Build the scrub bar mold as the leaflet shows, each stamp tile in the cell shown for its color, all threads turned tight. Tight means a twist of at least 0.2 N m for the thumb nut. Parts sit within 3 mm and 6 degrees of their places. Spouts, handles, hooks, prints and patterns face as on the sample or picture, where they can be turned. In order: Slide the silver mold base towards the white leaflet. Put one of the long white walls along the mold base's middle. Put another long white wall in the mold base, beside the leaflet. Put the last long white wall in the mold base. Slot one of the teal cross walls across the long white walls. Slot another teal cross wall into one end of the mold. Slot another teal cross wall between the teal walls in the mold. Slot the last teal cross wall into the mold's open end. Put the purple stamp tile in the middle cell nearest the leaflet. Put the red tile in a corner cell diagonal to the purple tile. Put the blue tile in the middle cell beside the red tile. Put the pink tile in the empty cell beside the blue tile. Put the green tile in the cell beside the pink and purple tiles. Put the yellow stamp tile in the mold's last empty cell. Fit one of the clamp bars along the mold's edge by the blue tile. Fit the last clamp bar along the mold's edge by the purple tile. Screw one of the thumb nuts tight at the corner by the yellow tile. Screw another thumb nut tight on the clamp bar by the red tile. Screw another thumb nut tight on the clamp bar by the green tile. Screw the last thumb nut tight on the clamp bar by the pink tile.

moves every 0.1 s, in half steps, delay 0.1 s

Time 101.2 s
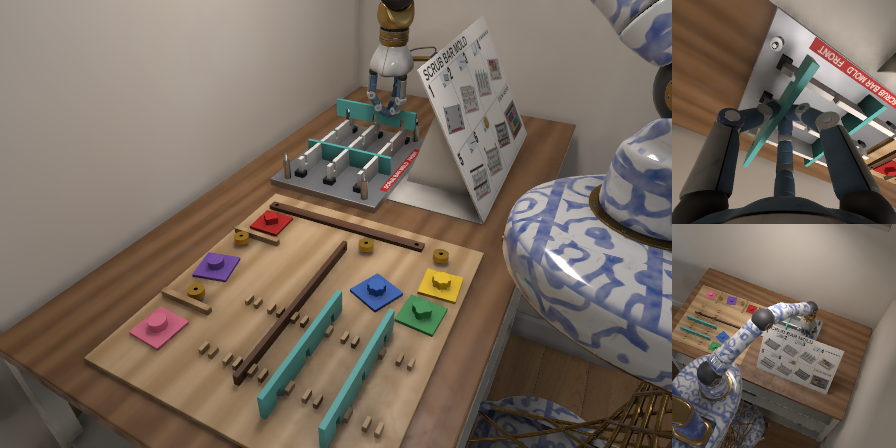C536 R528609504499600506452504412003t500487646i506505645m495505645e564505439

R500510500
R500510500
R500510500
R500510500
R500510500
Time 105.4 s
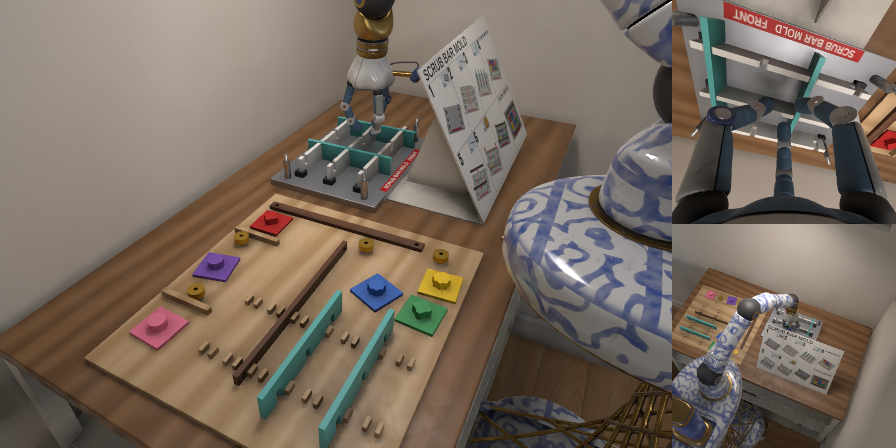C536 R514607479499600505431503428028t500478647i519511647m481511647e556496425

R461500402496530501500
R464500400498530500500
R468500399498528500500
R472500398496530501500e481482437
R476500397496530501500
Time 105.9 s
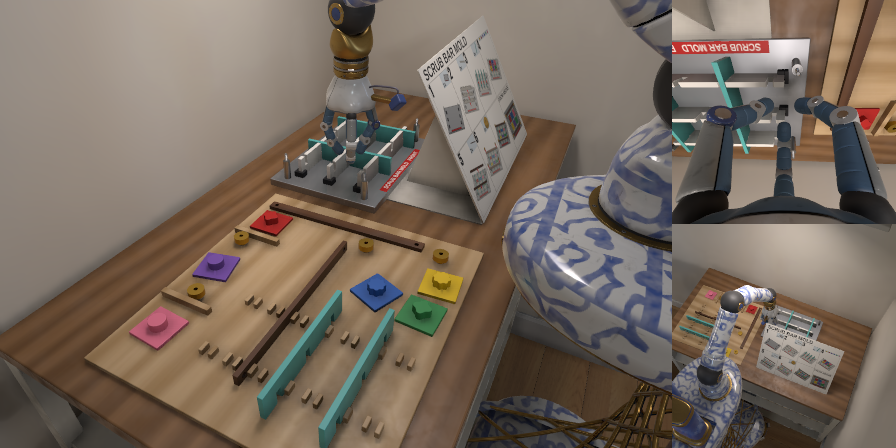C536 R504607451499600504413502451028t500478647i519511647m481511647e550490409

R480498396498530500500
R484500397498530500500
R486500396498530500500
R490500396498530500500
R493500393496530501500
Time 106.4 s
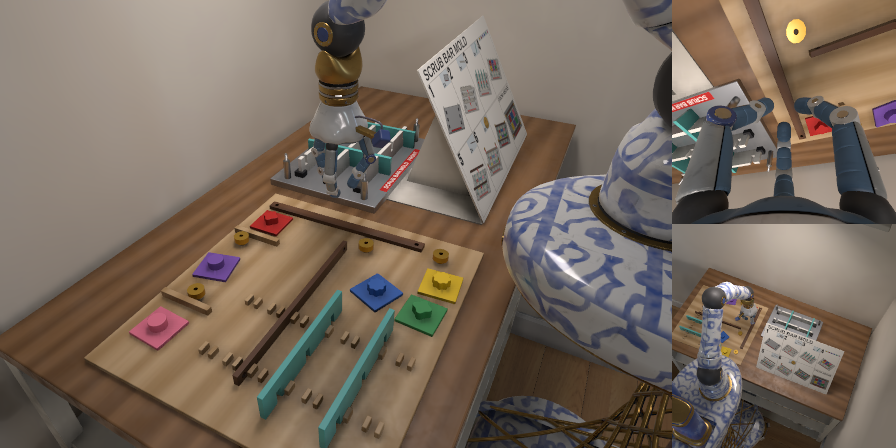C536 R500607422500600503402500478028t500478647i519511647m481511647e547485391

R500500393496530499500
R504500396498530499500
R506500396498530500500
R510502395498530500500e512492436
R514502394498530499500e514494435
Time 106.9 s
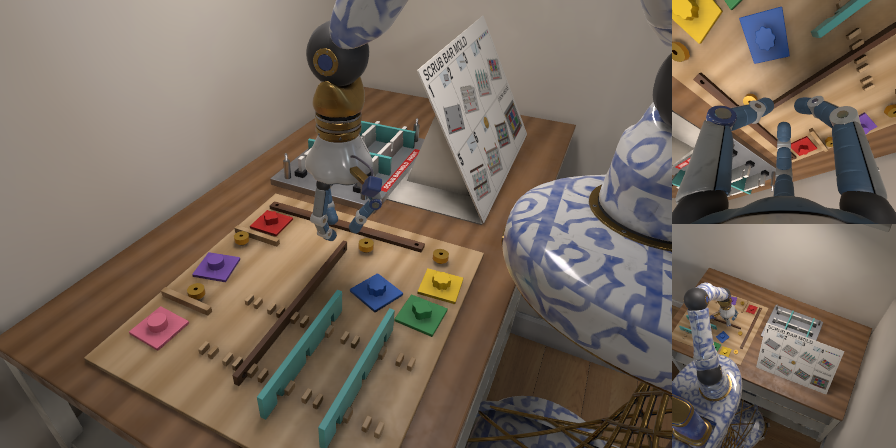C536 R500608392500600502400500508028t500478647i519511647m481511647e550482375

R517504395498530499500e517496443
R519506397498528500500e520498446
R524508400498528500500e520498446
R525510406498526499500
R524514420498522499500
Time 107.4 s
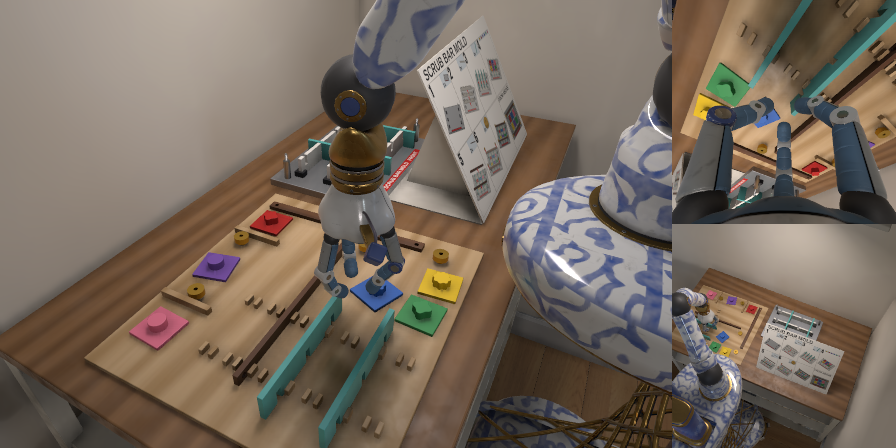C536 R506609363500600501406500535028t500478647i519511647m481511647e555481357

R520518436498518500500
R513518460498512500500
R508516480
R503510493500502500500
hold
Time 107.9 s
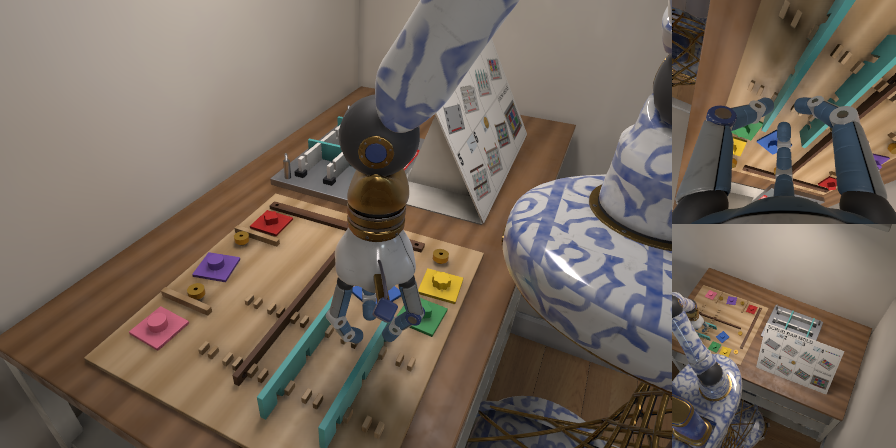C536 R510614351500600500411500546028t500478647i519511647m481511647e556483349

hold
hold
R498516500498500500500
R496532501
R494532501
R498526500
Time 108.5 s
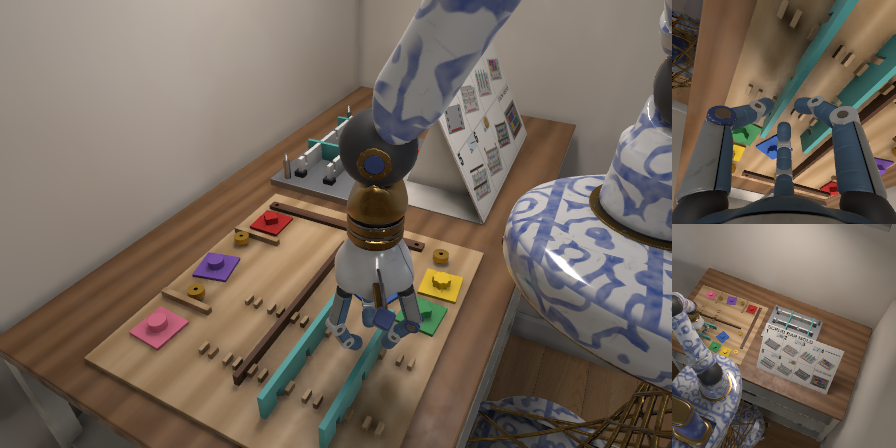C536 R510618351500600500411500546028t500478647i519511647m481511647e553485349

R500514500
hold
hold
Rt500506500i496497500m505497500
hold
Rt500506500i496497500m505497500
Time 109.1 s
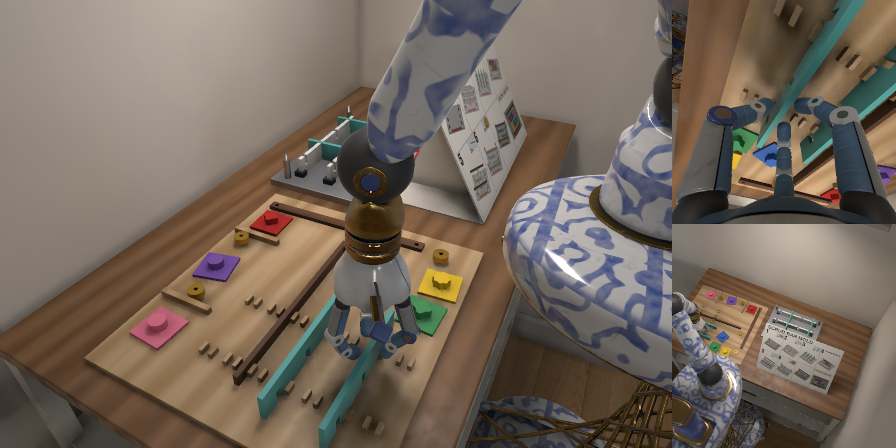C536 R509621351500600500411500546027t500479647i519511647m482511647e550487349

Rt500506500i495497500m505497500
Rt500506500i495498500m505497500
Rt500506500i495498500m505497500
Rt500500499i499500499m506496499
Rm506495499
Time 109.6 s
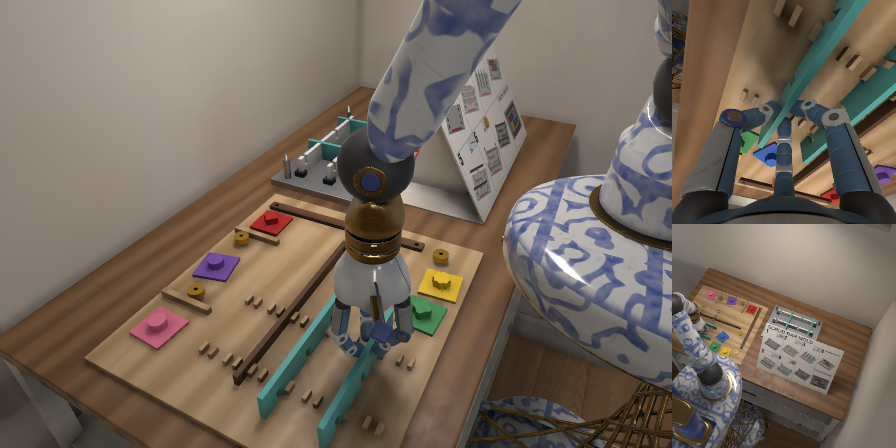C536 R509621351500600500411500546012t500487648i513508647m488508648e550487349

Rm507495499
Rt500503499i500499500m502498498
Rt500511496i491494496m509494494
Rt500517492i483490490m516489487
Rt500520489i479487486m521485483
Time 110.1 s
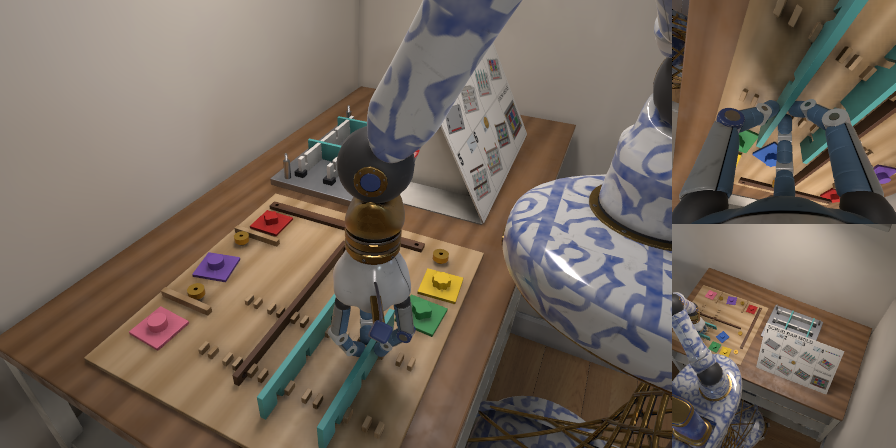C536 R509621351500600500411500546008t500486647i511507646m493506647e550487349

Ri483488488
Rt500519489i485488489m518485485
hold
Rm518484486
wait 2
R500480502i486487489m517484485
R499460504498498500500
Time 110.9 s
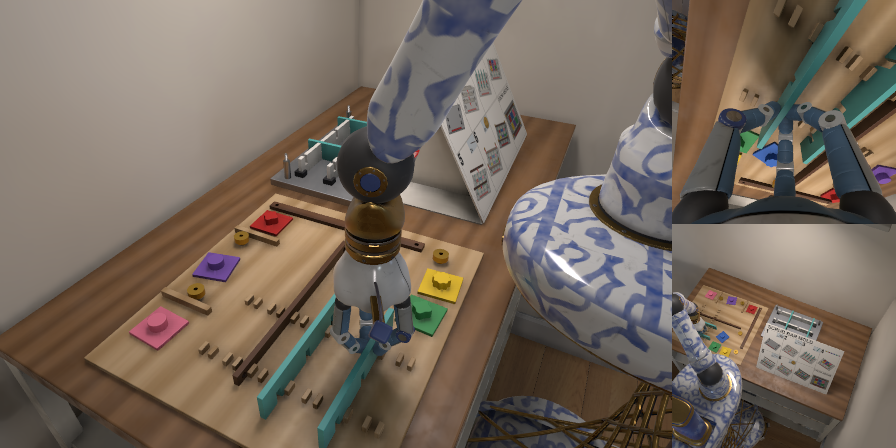C536 R509621351500600500411500546003t500487647i507506644m495505646e550487349

R495442524498492500500m516483485
R489432550500484500500
R483442576500478500500
R479458593502472500500
R479472602502468500500i486487489m515482486
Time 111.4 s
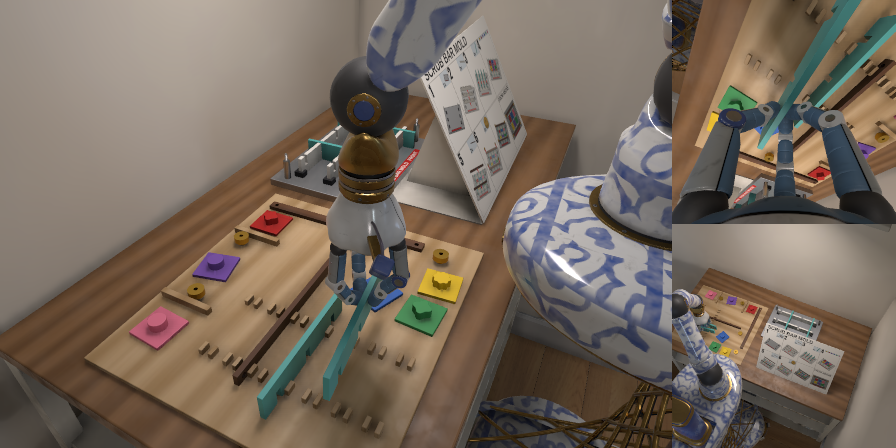C536 R507606361500600499407500536003t500487647i507505644m495505646e557479357

R480480605500468500500
R482486607500468500500e484504547
R482490607502468500500
R484492606502468500500
R486494608500466500500i487487489m514482486
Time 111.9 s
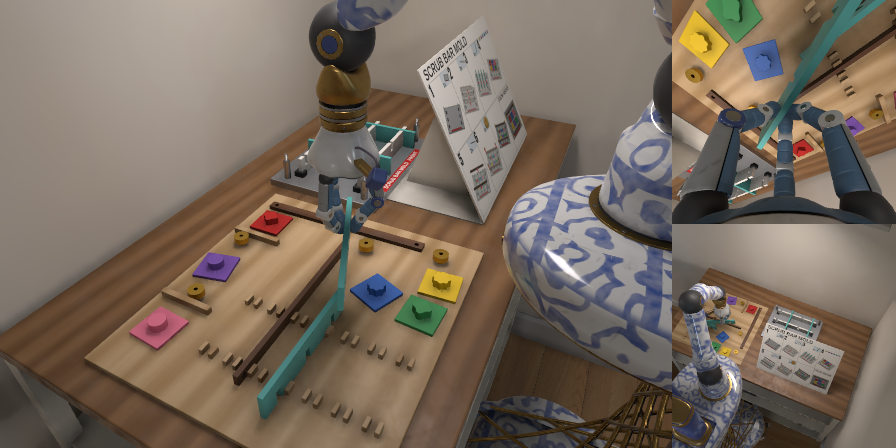C536 R501601390501600499400501506003t500487647i507505644m495505646e554479372

R490498607500466500500
R493500609502466501500
R495500608502468501500t500521488i488487490
R495500608500468500500
R496500608500466500500m513481486
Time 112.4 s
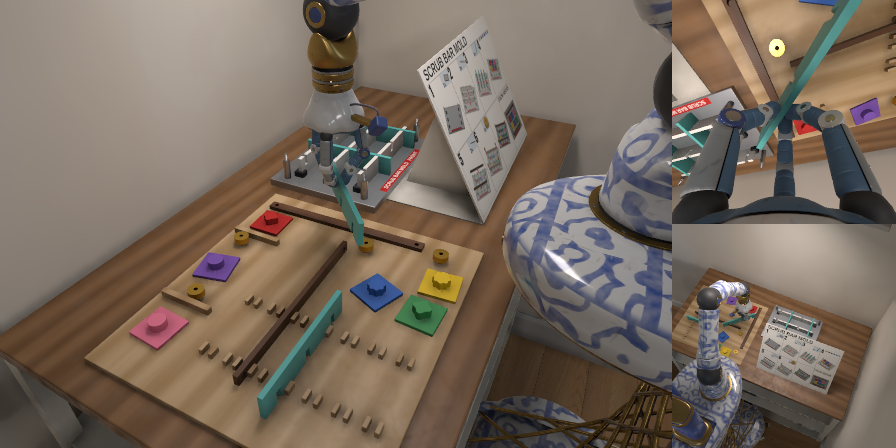C536 R498601421501600499403501474003t500487647i507505644m495505646e550483389

R501500609500466502500
R502500606500468502500
R505500608502468500500
R507502607502466500500i489487491m512481487
R509502607500466502500
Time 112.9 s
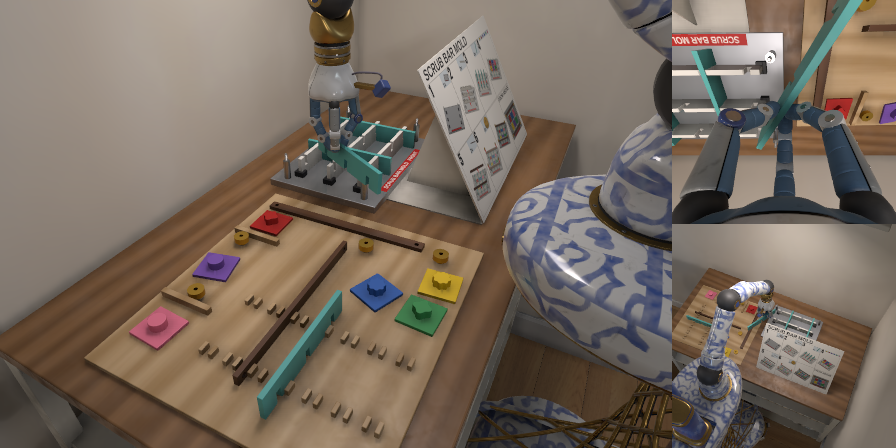C536 R498601451502600499417501445003t500487647i507505644m495504646e548491407

R511504608500468502500e500544562
R512506606500468500500
R514508604502468500500
R515510601502470501500
R514512587502474501500
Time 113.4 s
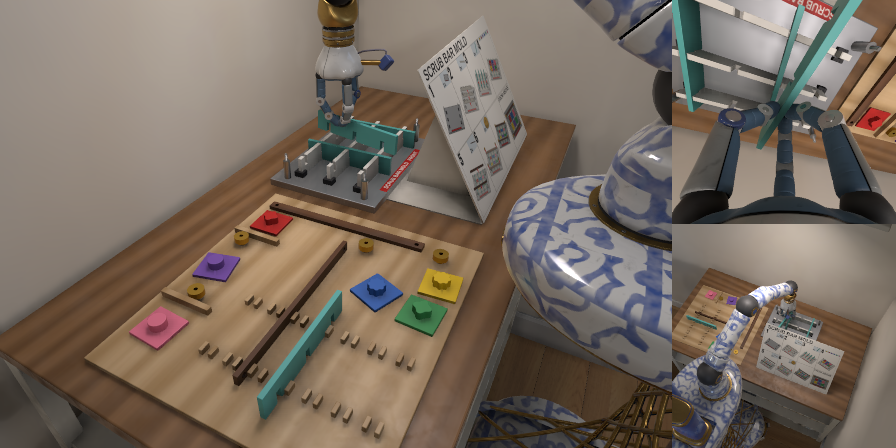C536 R501603481502600499438500421003t500487647i507505644m495504646e548505425

R512516567500478500500i490487491m511480487
R508518543500486500500
R504516524502494501500
R500508510502498501500
R500502502
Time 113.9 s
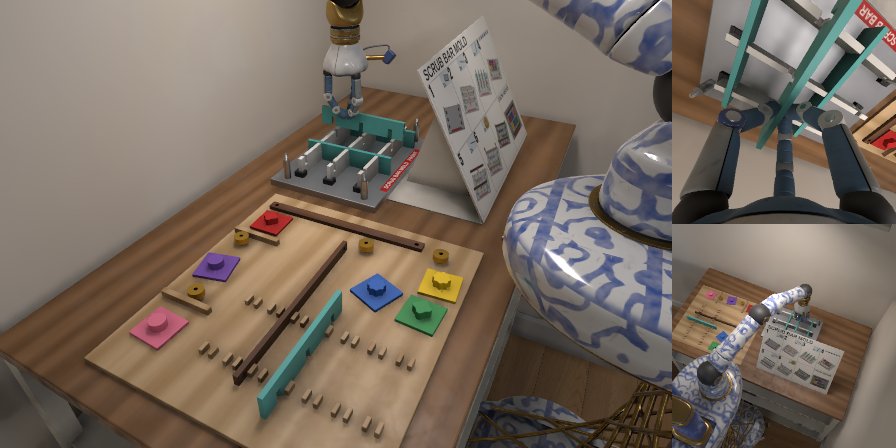C536 R504607497502600499453500412003t500486647i507504644m495504646e550518436

hold
Rt500522487i491486491m511481488
hold
hold
R500502500501500498500
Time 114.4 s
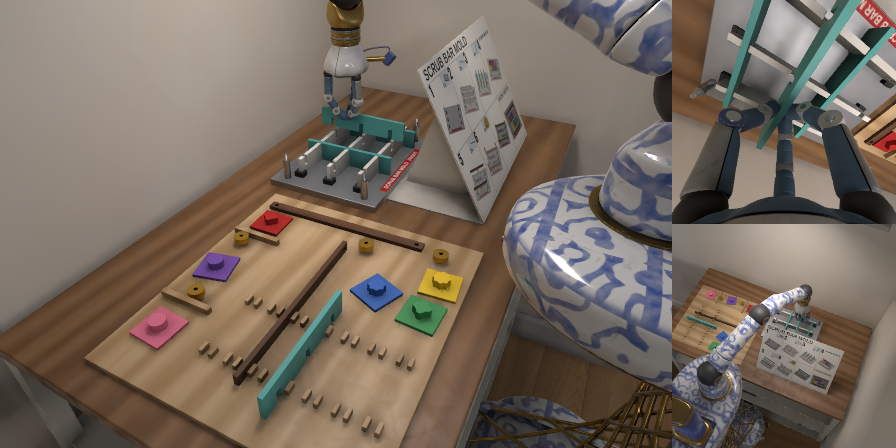C536 R504607497502600499453500412003t500486647i507504644m495504646e550518436

R500506500501500496500
R500508498503500493500
R500510498
R500510500
R502510501i492486492
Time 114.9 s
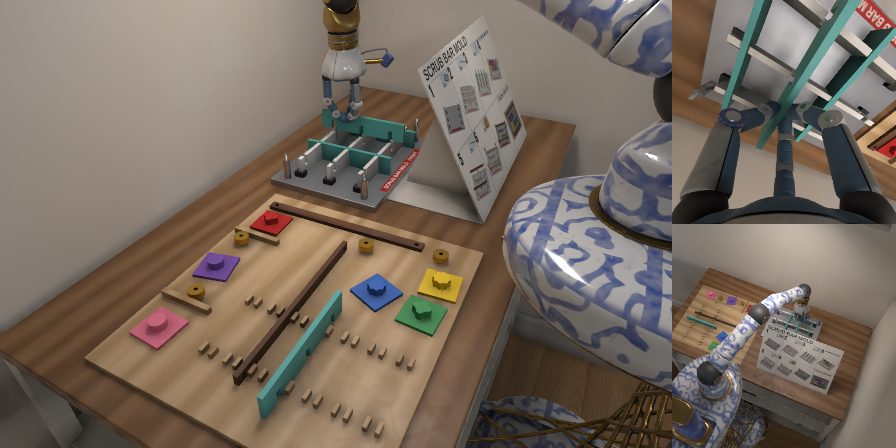C536 R504609497505600501453503412003t500486647i507504644m495504646e549520436

R502510500
R500510498
R500510500
R500510500i492485492m510482489
R500510500
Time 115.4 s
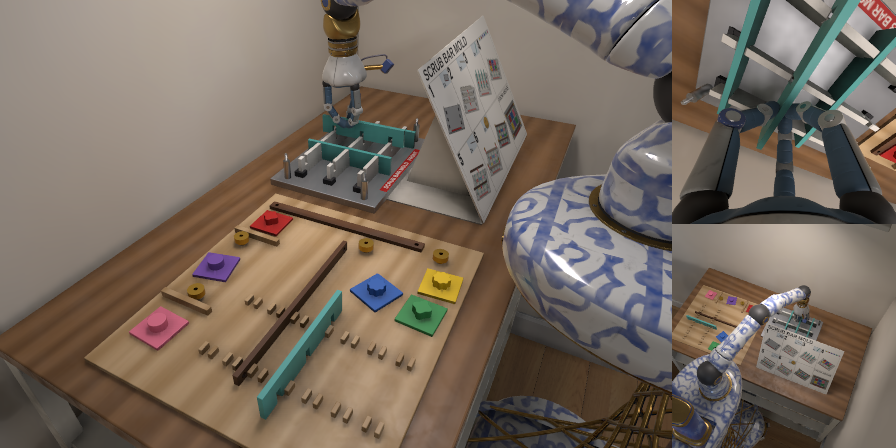C536 R504612497505600501453503412003t500486647i507504644m495504646e548521436

R500510500
R500510500
R500510500
R500510500
R500510500
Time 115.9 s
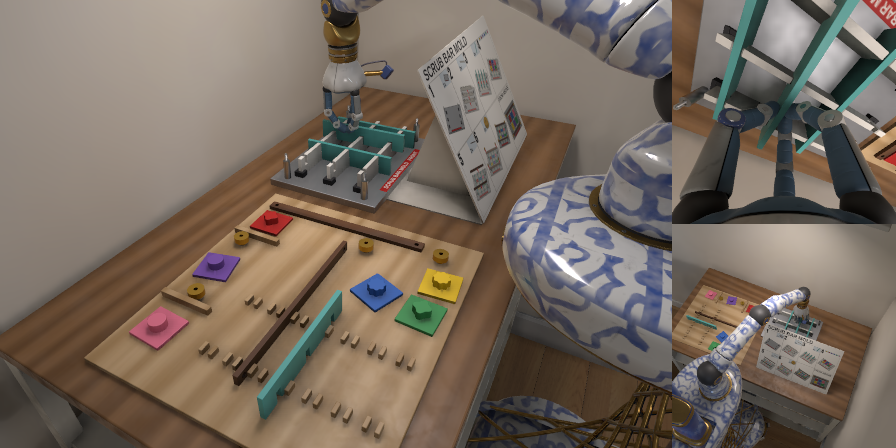C536 R504615497505600501453503412003t500486647i508504645m495504646e548523437

R500510500
R500510500
R500510500
R500510500
R500510500
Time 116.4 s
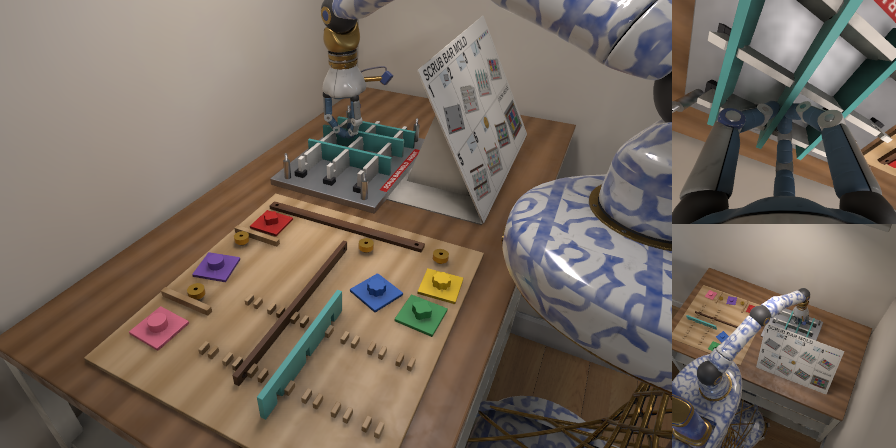C536 R504618497505600501453503412003t500486647i507504645m495504646e548525437

R500506500
R500502500
Rt499523486i493485492
hold
Rt500520489i493488493m510486491
Rt500509496i497495498m504494497
R500498500t500499500i501500500m499500500
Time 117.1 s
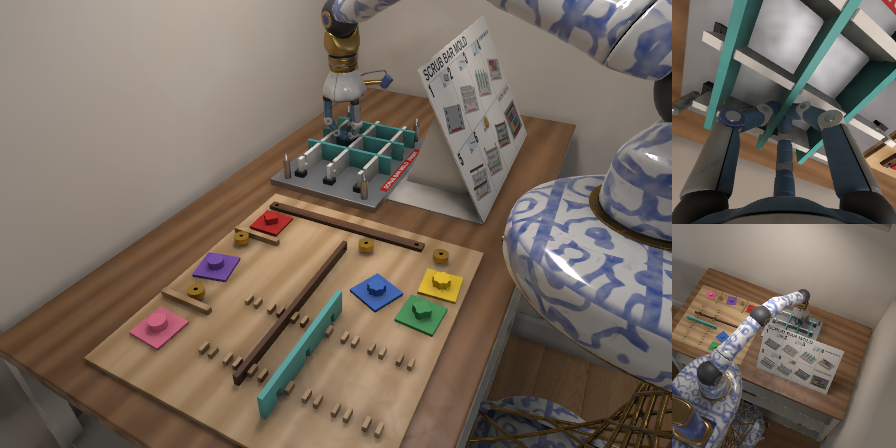C536 R504620497505600501453503412003t500486647i508504645m495504646e548525437

Rt500499500i501500500m499500500
R500498500t500499500i502501500m498500500
R500496500t500499500i502501500m498501500
R500496500t500496499i504502500m495502500
R500496500t500492499i509505501m487506500
